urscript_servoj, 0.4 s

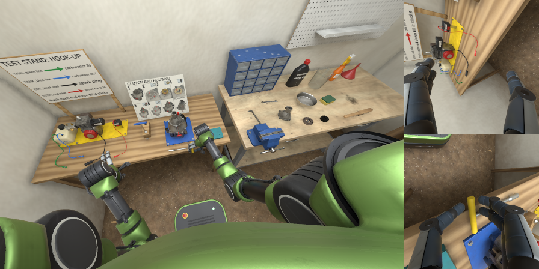R joints -16 11 80 -7 -94 -73, 514 -36 835, 1 54 -84, 3 84 54, 24, tips 0 -21 145, 12 20 146, -12 20 146. L joints 26 -15 134 0 -109 0, 426 385 1017, 69 33 -65, -58 -28 -76, 126, tips 0 75 145, 12 -74 147, -12 -74 147. Torso joints 712. Base. Head -12 58. Camera 100 -13 1704, 52 -11 -85, -21 -98 0
servoj([-0.2739, 0.1850, 1.4049, -0.1137, -1.6328, -1.2674]) # right
rq_move(206) # right
set_thumb([0.000, -0.021, 0.145]) # right
set_index([0.012, 0.020, 0.146]) # right
set_middle([-0.012, 0.020, 0.146]) # right
servoj([0.4456, -0.2643, 2.3437, 0.0009, -1.9076, 0.0014]) # left
rq_move(0) # left
set_thumb([0.000, 0.075, 0.145]) # left
set_index([0.012, -0.074, 0.147]) # left
set_middle([-0.012, -0.074, 0.147]) # left
set_torso([0.712])
set_base([0.000, 0.000, 0.0000])
set_head([-0.2080, 1.0136])

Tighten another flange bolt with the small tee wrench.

servoj([-0.2791, 0.1877, 1.3927, -0.1138, -1.6235, -1.2604]) # right
rq_move(204) # right
set_index([0.012, 0.021, 0.147]) # right
set_middle([-0.012, 0.021, 0.147]) # right
set_base([0.000, 0.000, -0.0001])
